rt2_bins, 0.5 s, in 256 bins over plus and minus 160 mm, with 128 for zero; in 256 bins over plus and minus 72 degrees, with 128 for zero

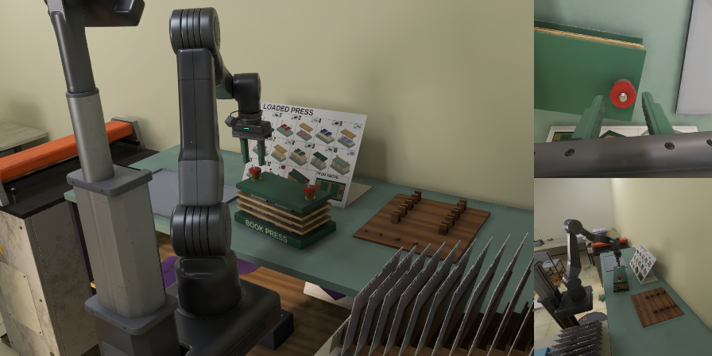R 493 188 188, 0 0 -100, -7 100 0, 45. Base. Camera -685 -765 760, 73 56 -39, 59 -81 -7

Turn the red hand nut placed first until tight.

0 95 133 194 128 128 128 152 128 128 128
